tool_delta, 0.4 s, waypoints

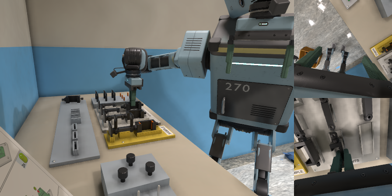R -61 249 813, -2 100 0, -36 -1 93, 7. L 271 51 463, 0 100 0, -87 0 49, 110. Base. Camera 300, 1 27 96, 100 -2 0

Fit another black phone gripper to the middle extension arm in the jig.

R501500510500499499493 L500500500 B500500500
